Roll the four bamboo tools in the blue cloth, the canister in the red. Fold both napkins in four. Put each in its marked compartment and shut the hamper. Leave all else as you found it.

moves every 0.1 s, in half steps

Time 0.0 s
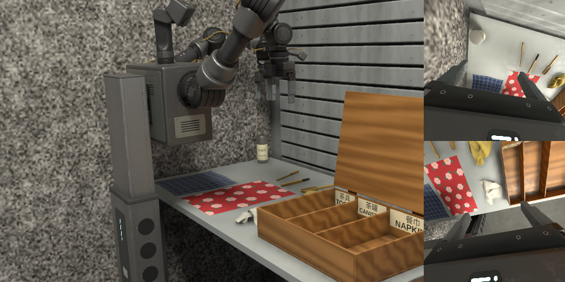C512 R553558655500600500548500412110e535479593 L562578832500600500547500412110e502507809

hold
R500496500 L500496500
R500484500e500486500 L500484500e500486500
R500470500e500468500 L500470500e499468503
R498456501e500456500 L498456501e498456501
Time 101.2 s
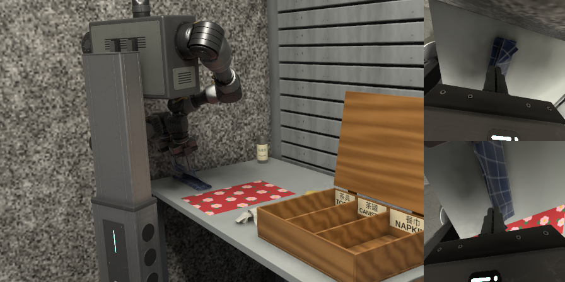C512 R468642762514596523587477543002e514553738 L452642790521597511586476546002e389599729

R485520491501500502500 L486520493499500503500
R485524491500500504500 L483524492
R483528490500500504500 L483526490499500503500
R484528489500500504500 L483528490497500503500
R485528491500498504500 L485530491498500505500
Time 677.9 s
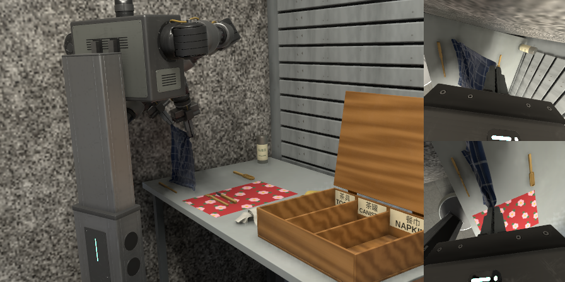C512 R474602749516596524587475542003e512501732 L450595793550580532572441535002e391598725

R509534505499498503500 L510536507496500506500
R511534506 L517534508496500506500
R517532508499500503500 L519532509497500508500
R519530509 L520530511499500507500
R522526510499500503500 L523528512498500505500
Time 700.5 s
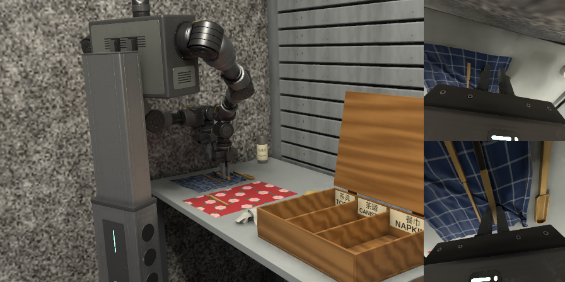C512 R508658780500600500588500548011e526550736 L494643817509599505587489547018e430585764

hold
hold
R500502500
R500506500
R497506499
R497506499
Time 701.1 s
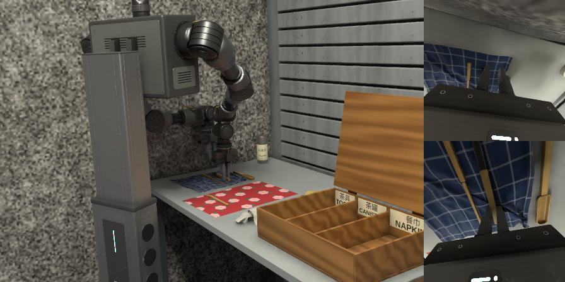C512 R508659780500600500588500548011e525551736 L494643817509599505588489547018e430585764

R499506498
R500506500
hold
hold
R499500498
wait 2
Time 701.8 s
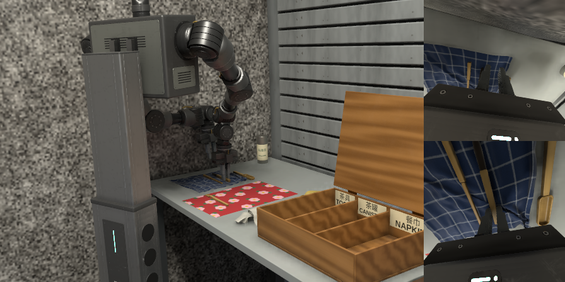C512 R508660780500600500588500548011e524551735 L494643817509599505587489547018e430585764

R500500500500500500510
R500500500500500500508
hold
hold
R500498500
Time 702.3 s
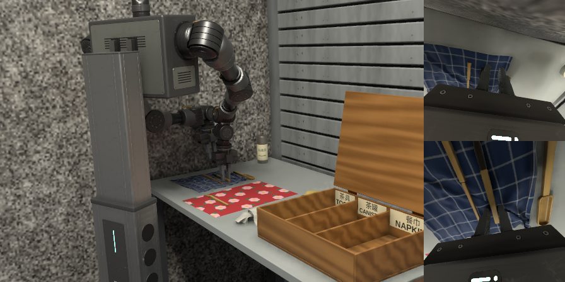C512 R508660780500600500588500548019e524552735 L494643817509599505587489547018e430585764

hold
hold
hold
R500488500500500500519
R504476498e522478505
R514464502
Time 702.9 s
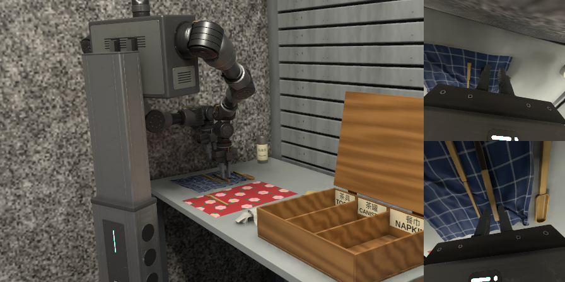C512 R509657780500600500588500548025e526549736 L494643817509599505588489547018e430585764

R525464506501500502500
R536472512503500503500
R543488514
R549496517503500501500
R549500517503500503500
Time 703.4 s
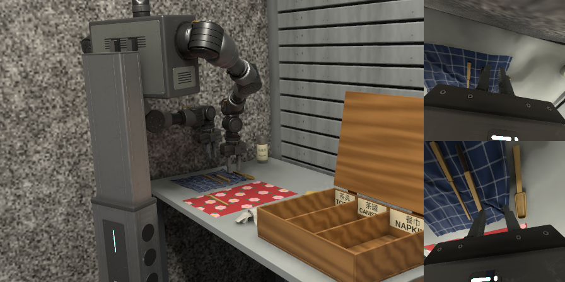C512 R519652783499600502588500548038e533545735 L494643817509599505588489547018e430585764

R549500517505500502500
R549500517
R544500515503500501500
R540500515503500503500
R529500511
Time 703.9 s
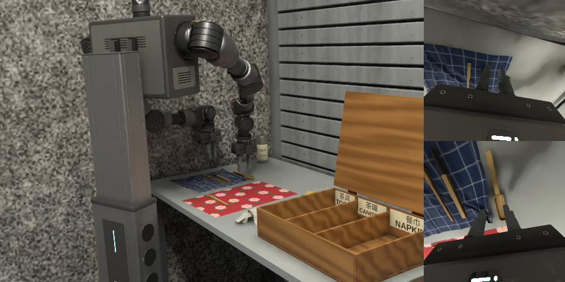C512 R530652787496600505588501548038e534545735 L494643817509599505587489547018e430585764

R520500506502500499500
R510500502502500499500
hold
hold
hold
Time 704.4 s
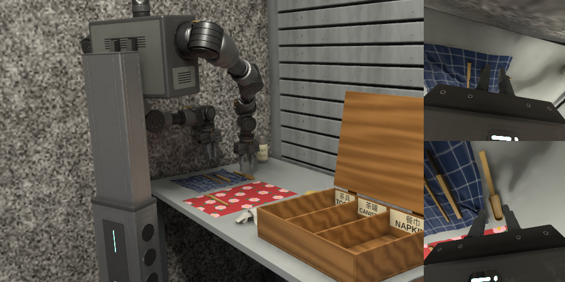C512 R532652788497600506588500548038e534545735 L494643817509599505588489547018e430585764

R500510504499500498497
R499520507497500499500
R496528506
R496526506
R499528503499500498500e429536503
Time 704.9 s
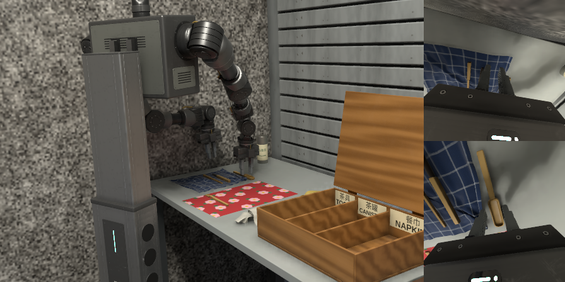C512 R532657789497600505588501548035e523551737 L494643817509599505587489547018e430585764

R499524503e437536497
R500512504e463524495
R500502504
hold
hold
